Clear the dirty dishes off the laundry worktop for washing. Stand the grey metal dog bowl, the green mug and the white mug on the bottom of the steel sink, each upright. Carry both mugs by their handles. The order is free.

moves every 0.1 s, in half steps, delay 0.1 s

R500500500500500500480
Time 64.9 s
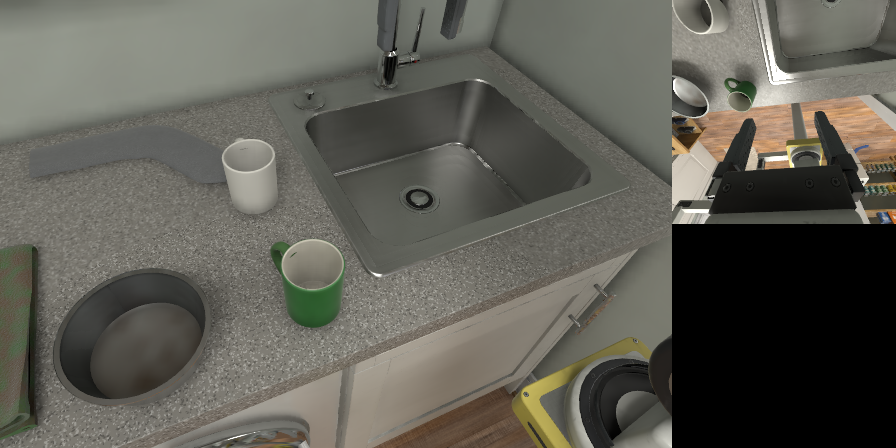C549 R525558366500600500592500540068

R491512495500498500500
R477532486500492500500
R460552475500488500500
R449564469500484500500
R445572466500482500500
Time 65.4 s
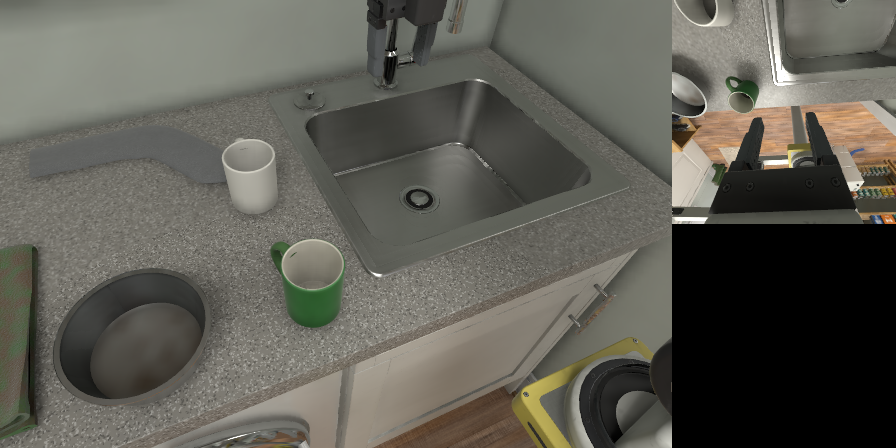C549 R518565362500600500589500546048

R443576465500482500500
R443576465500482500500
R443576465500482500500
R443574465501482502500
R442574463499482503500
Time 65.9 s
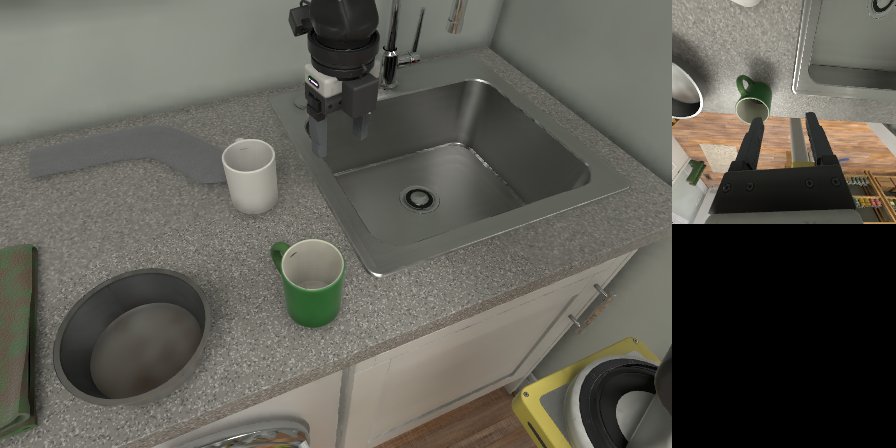C549 R503586353501600500580499560048

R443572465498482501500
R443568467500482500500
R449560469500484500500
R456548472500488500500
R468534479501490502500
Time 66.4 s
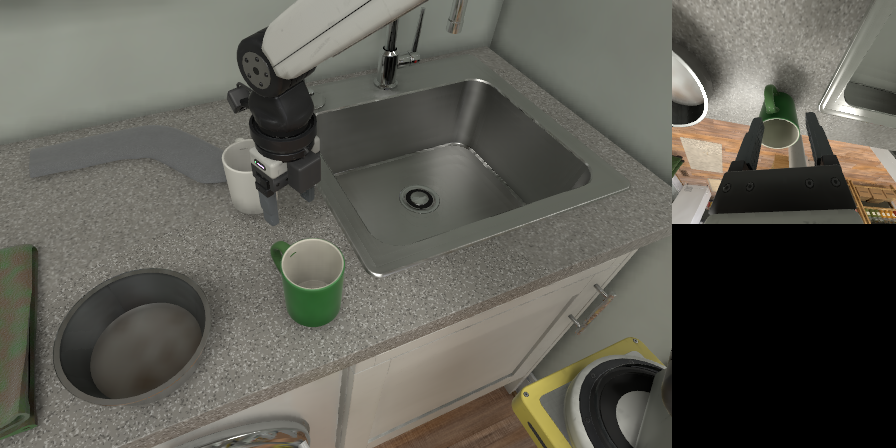C549 R489604344501600500569500572048

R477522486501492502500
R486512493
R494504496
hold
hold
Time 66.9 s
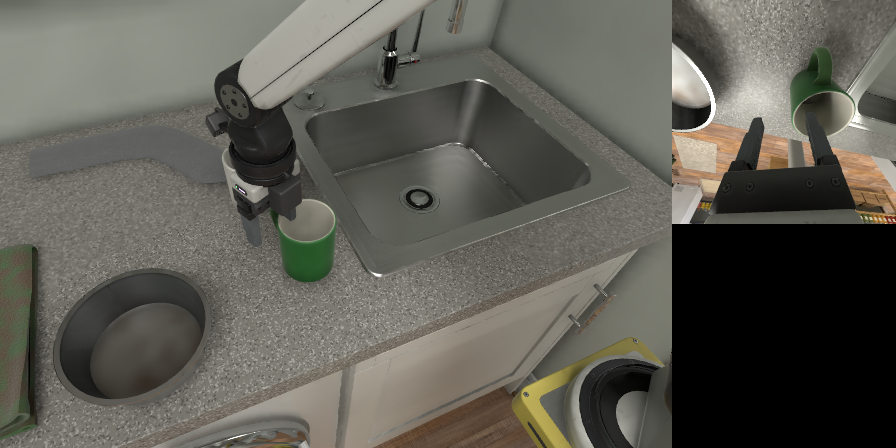C549 R484608341500600500566500575048

R500500504
R497500525500502500500
R496500549500506500500
R495502567500508500500
R493500572500508500500
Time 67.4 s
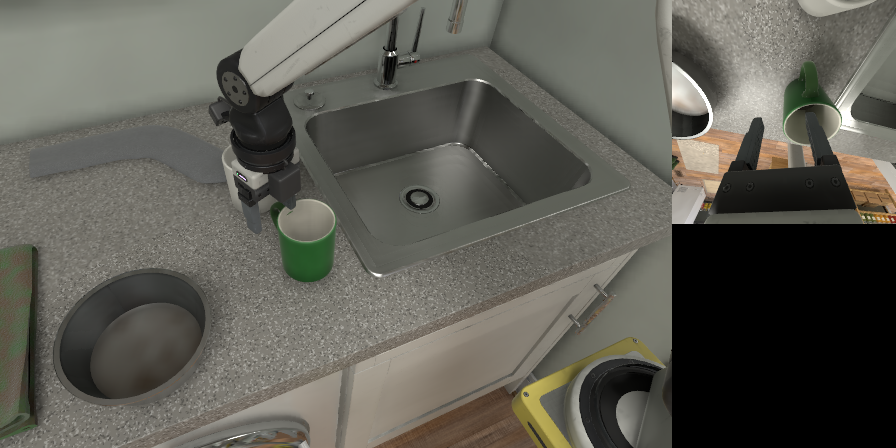C549 R484608348500600500568500573048

R494500559499506498500
R495500541500504500500
R498500522
R499500507
hold
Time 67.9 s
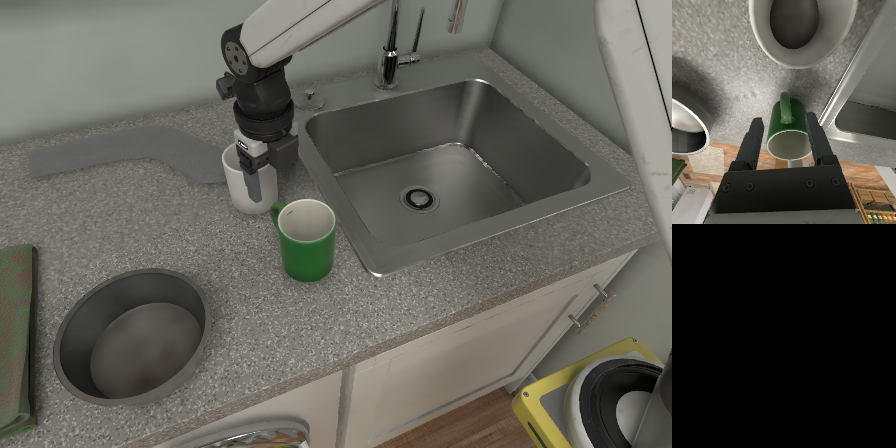C549 R482608360500600500571500570048

hold
R502526499
R503552501
R504564500
R503562501500500500485
R502552499
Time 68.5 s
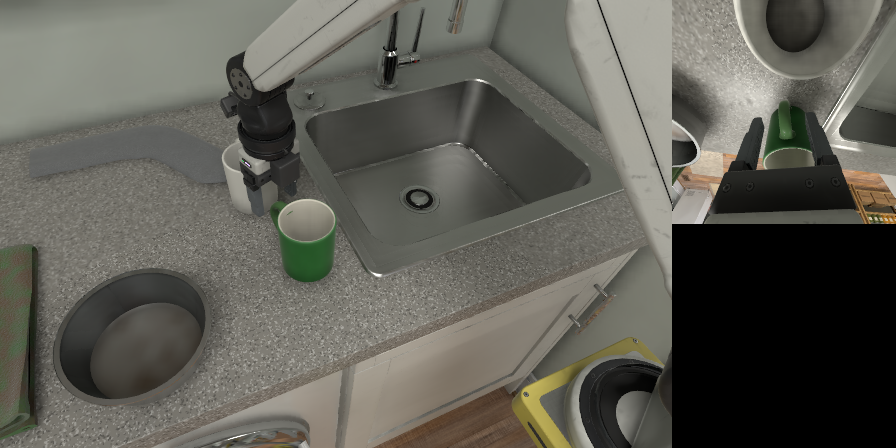C549 R483617360500600500571500570048

R500538500
R500520500
hold
hold
R500500500500500500467
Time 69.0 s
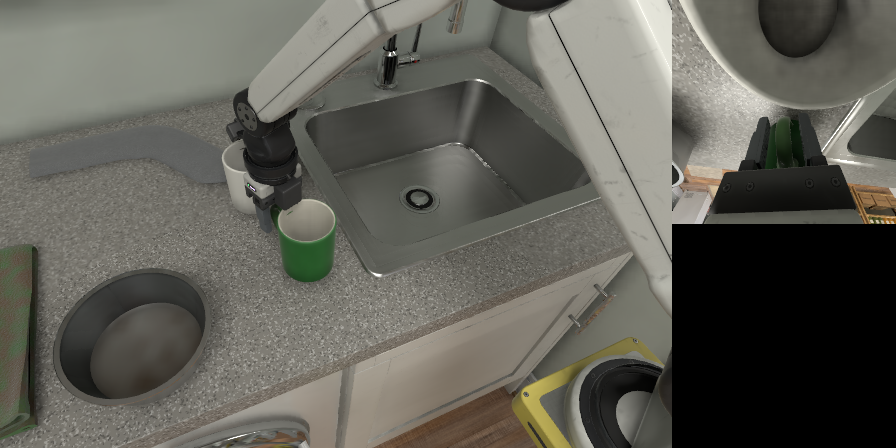C549 R483625360500600500571500570033

hold
hold
hold
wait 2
R500476500
R500452500
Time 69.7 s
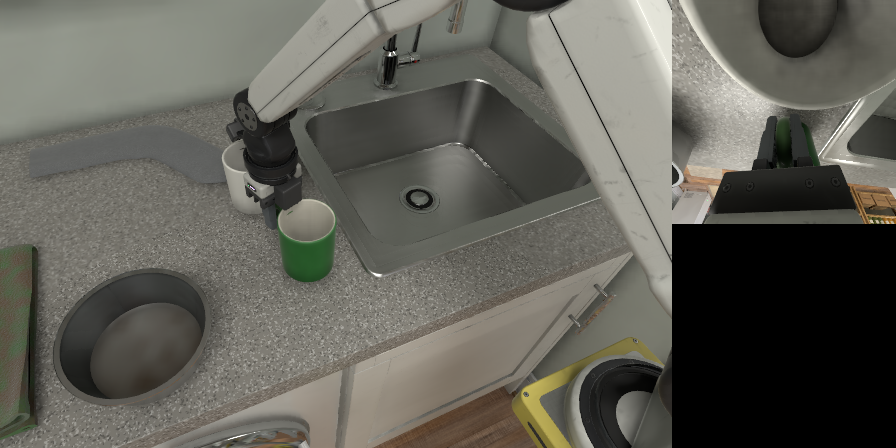C549 R483625360500600500571500570014

R500438500
R500440500
R500460500
hold
R500498500
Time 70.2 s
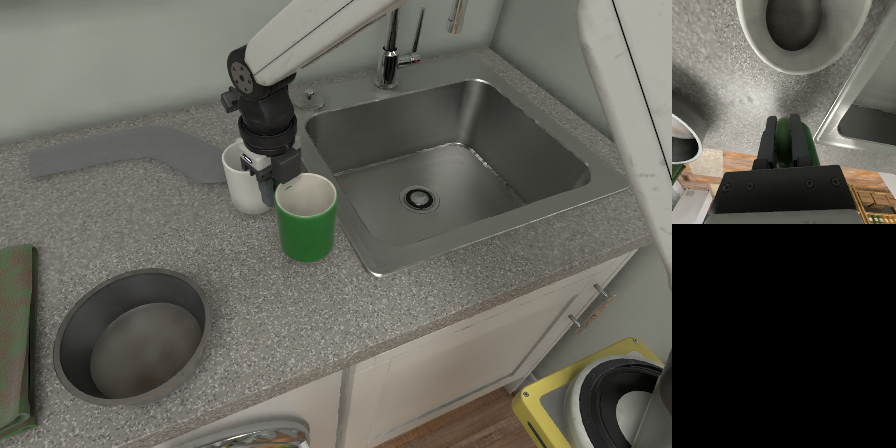C549 R483613360500600500571500570014

hold
R503498503499498498500
R522498517499496498500
R542498535497494499500
R563496550497492499500
R576498560499492498500
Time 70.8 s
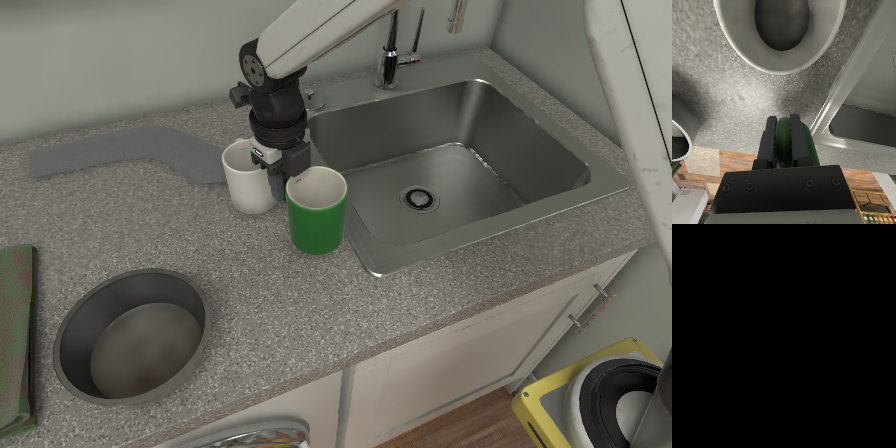C549 R486612362500600500570500572014

R580504564500492500500
R580512564500490500500
R580524563499490498500
R574538559499490498500
R563558550499490498500
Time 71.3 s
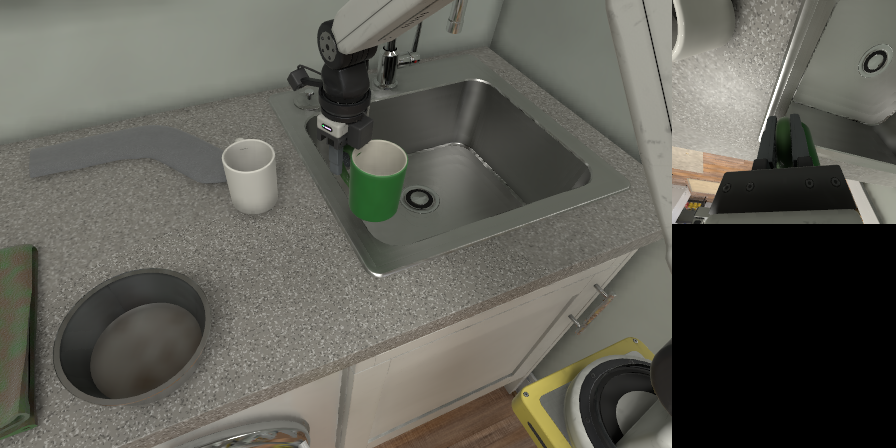C549 R508615380500600500563500578014

R552576542499490498500
R535590529499492498500
R523596519500492500500
R515600509500490500500
R509600507499490498500
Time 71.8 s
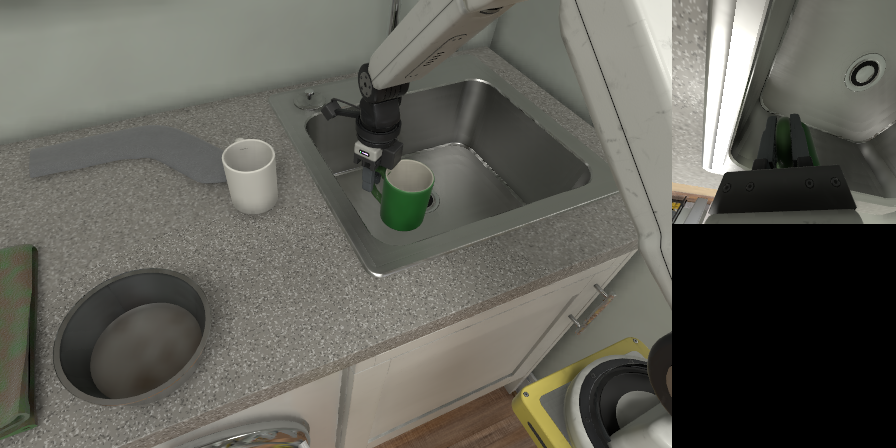C549 R520636390500600500555500583014

R509596505499492498500
R506586504
R505572502
R503558501
R500542500
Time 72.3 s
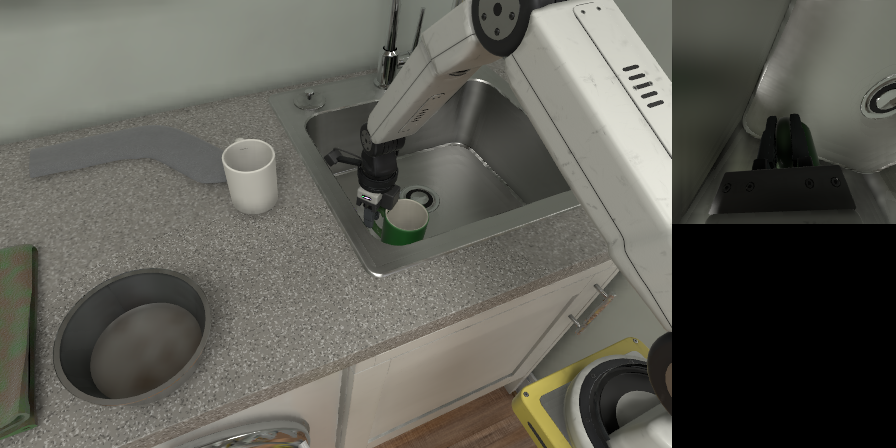C549 R522661392500600499551501586014

R499528498
R500514500
hold
hold
R502502499500498500520
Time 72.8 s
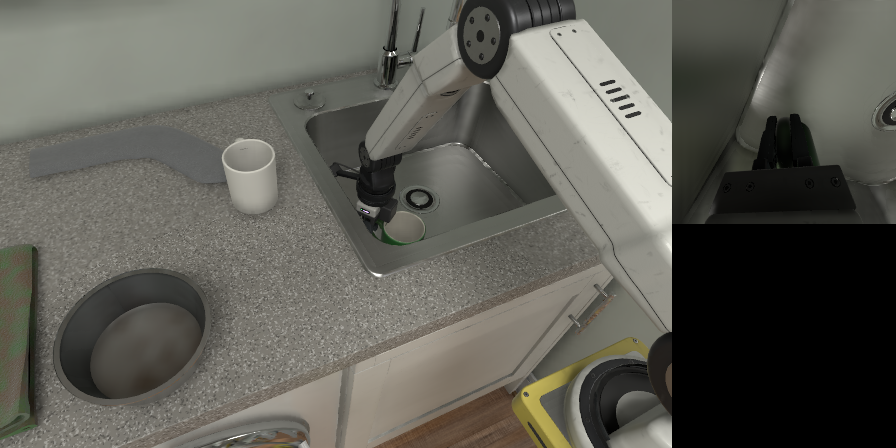C549 R522668392500600499551500586014

hold
R500502500500500500500
hold
R499496498
R500478500
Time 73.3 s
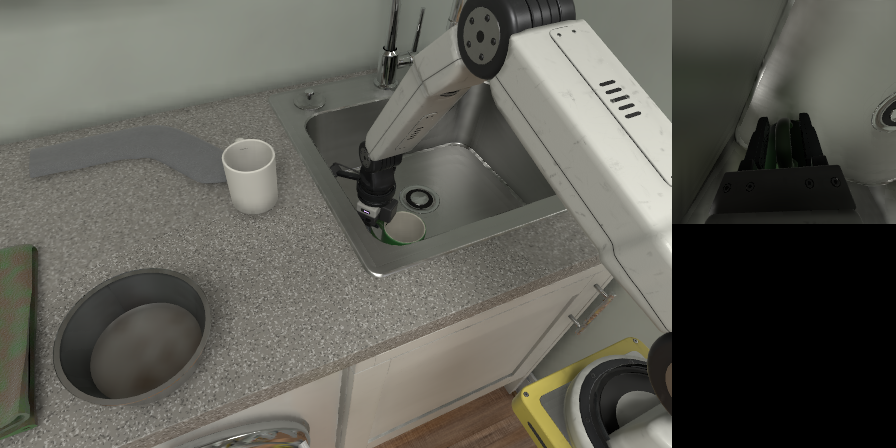C549 R523668392500600500550500586034

R500454500
R500428500
R500408500500502500514
R500396500500506500500
R500394500500512500500
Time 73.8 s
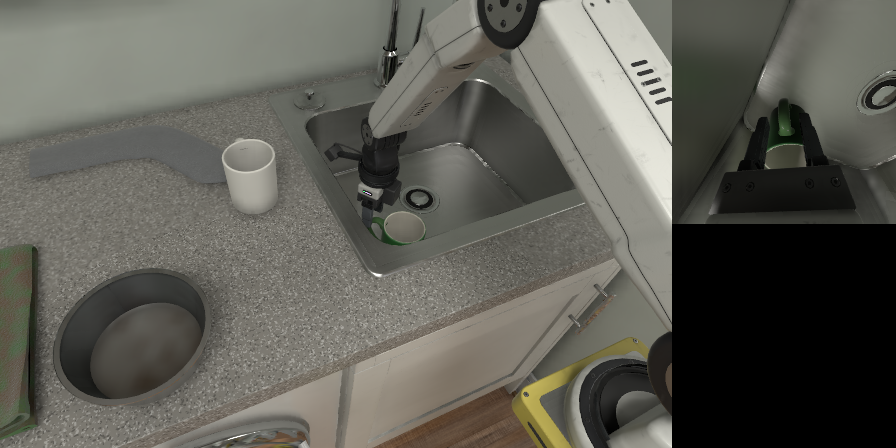C549 R522654392500600500551500586044

R496394502500518500500
R490394502500522500500
R470402501500522500500
R447412502500522500500
R424430505499524498500
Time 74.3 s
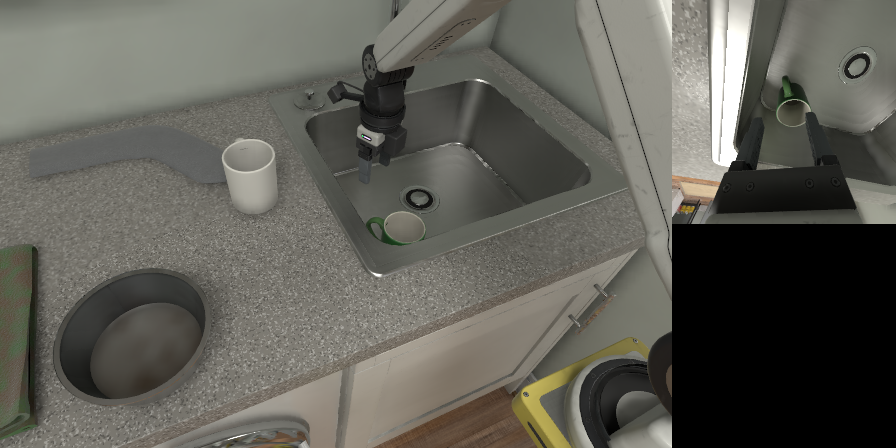C549 R520626392500600500564500577048

R410444507500524500500
R403454507498522501500
R402456508498522501500
R399460507500524500500
R399462507500524500500
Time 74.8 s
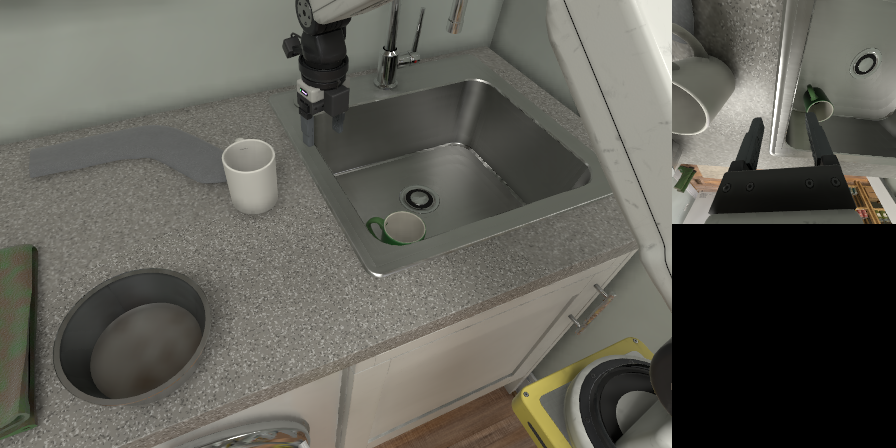C549 R496610394500600499579500562048

R399470507500522500500
R402482508500520500500
R416500506501518502500
R433514506501516502500
R456520503500512500500
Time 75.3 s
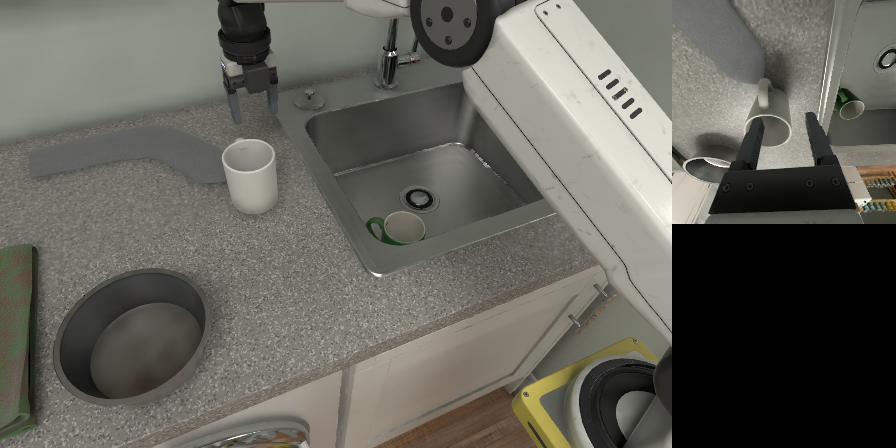C549 R471604395500600499589500545048

R475520502500506500500
R488512503
hold
R500502500
hold
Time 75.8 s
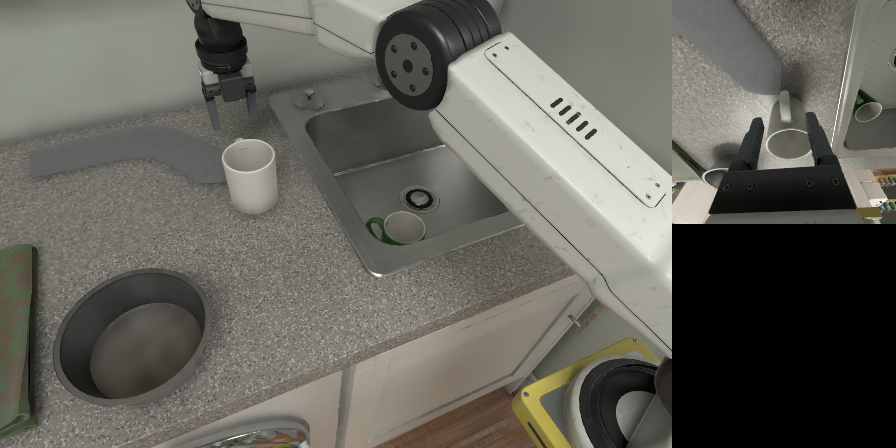C549 R464607396500600499592500539048

R500504500
R501526502
R501552502
R501564502
R500564500503500501485
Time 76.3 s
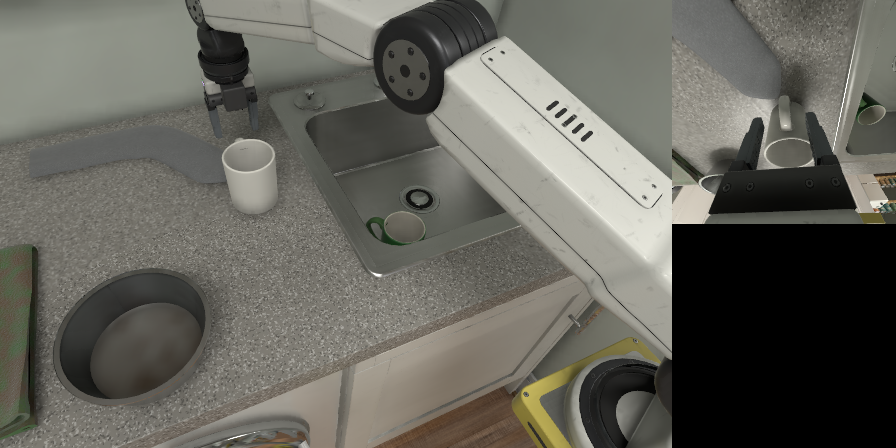C549 R464613396500600499592500540048

R500554500
R500538500
R500518500
R500506500
hold
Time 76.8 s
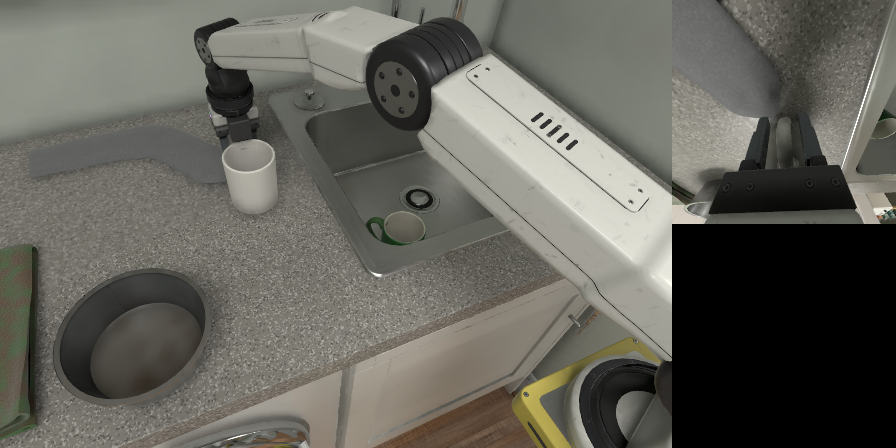C549 R464625396500600501592500540033

R500500500500500500467
hold
hold
hold
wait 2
R500476500
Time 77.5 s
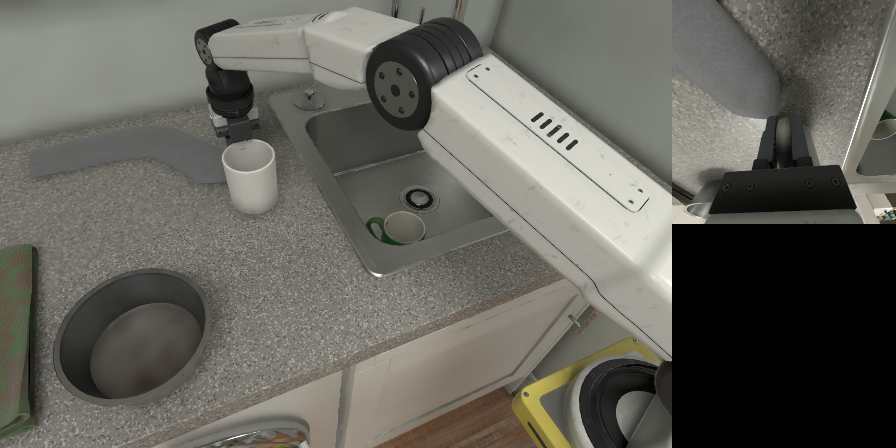C549 R464625396500600501592500540014

R500452500
R500436500
R500440500497500499500
R500460500
hold
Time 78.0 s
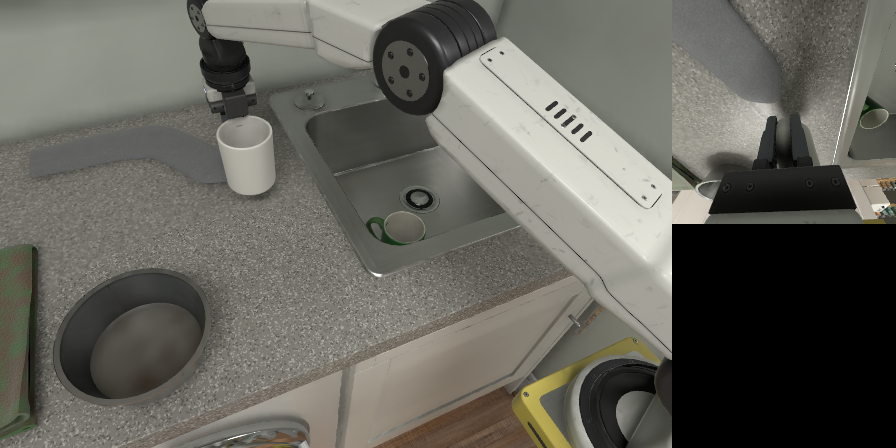C549 R464613396500600500592500540014

hold
R524498512498486501500
R552496526497472499500
R575494541499462498500
R586498547500454500500
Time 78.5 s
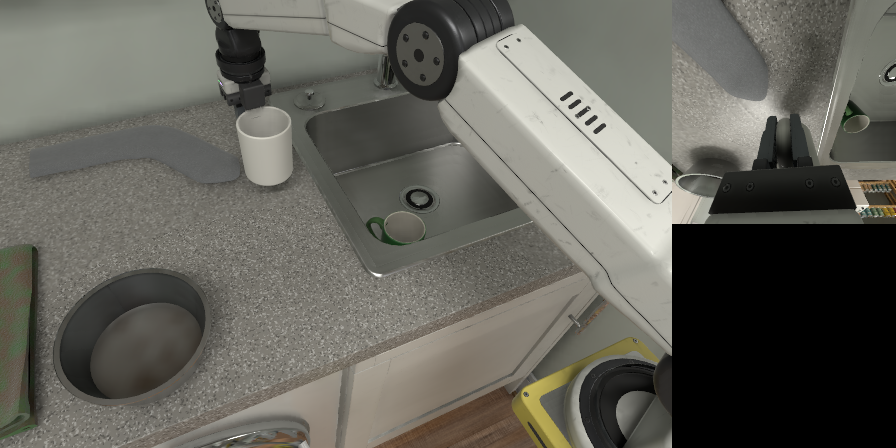C549 R471613400500600500586500552014

R594502550498450501500
R593510548497452499500
R589524548499456498500
R583538546499462498500
R574558539499476498500
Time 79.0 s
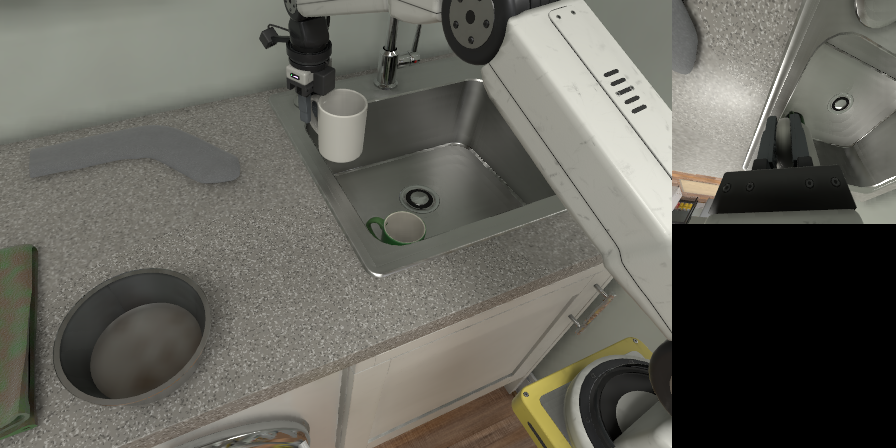C549 R495616413500600500556500583014

R560574532
R543588521
R528598515
R516602508
R511602506500500500500
